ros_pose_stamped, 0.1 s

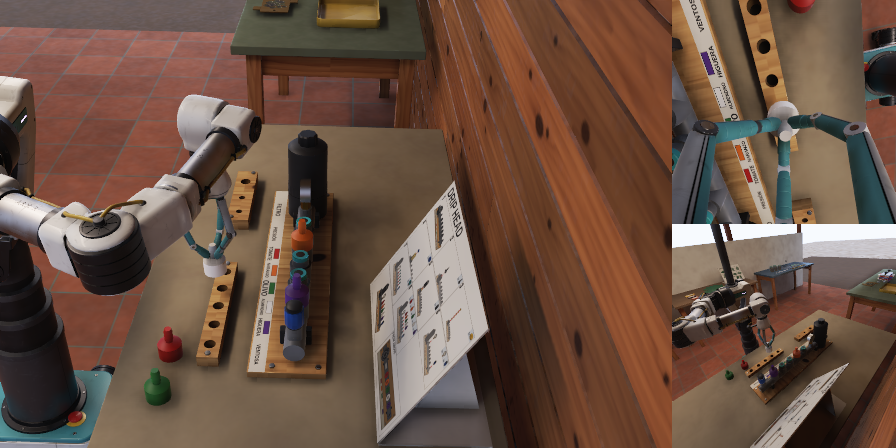R 458 -73 120, -1 0 -100, -74 68 1, 9, tips 0 -10 197, 10 5 198, -10 5 198. Base. Camera 694 -1285 1024, 0 83 -56, 100 1 2
pose: {position: {x: 0.4576, y: -0.0732, z: 0.1204}, orientation: {x: 0.402, y: -0.916, z: -0.002, w: 0.003}}
gripper: {position: 0.0092}
thumb: {thumb_x: 0.0000, thumb_y: -0.0104, thumb_z: 0.1972}
index: {index_x: 0.0101, index_y: 0.0054, index_z: 0.1985}
middle: {middle_x: -0.0097, middle_y: 0.0055, middle_z: 0.1981}
base: {forward: 0.0000, left: 0.0000, turn_left: 0.000}

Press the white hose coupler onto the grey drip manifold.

pose: {position: {x: 0.5275, y: -0.0895, z: 0.1482}, orientation: {x: 0.406, y: -0.914, z: 0.000, w: 0.001}}
gripper: {position: 0.0215}
thumb: {thumb_x: 0.0000, thumb_y: 0.0080, thumb_z: 0.1897}
index: {index_x: -0.0190, index_y: -0.0108, index_z: 0.1835}
middle: {middle_x: 0.0190, middle_y: -0.0099, middle_z: 0.1841}
base: {forward: 0.0000, left: -0.0001, turn_left: 0.000}
